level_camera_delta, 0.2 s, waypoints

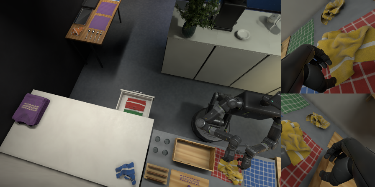R 716 1438 -43, -1 100 -6, -17 -6 -98, 32, tips 15 23 125, 21 70 125, 4 70 125, -13 70 122, -27 72 109. L 891 1584 -111, 0 100 -2, 12 2 99, 31, tips 15 -24 124, 21 -70 125, 4 -70 125, -13 -70 122, -28 -72 109. Base. Camera 2453, -4 93 37, 100 4 0

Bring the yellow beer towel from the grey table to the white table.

R499500500500500500499t500500500i500500500m500500500r500500500l500500500 L499504500500500500501t500500500i500500500m500500500r500500500l500500500 B500500500
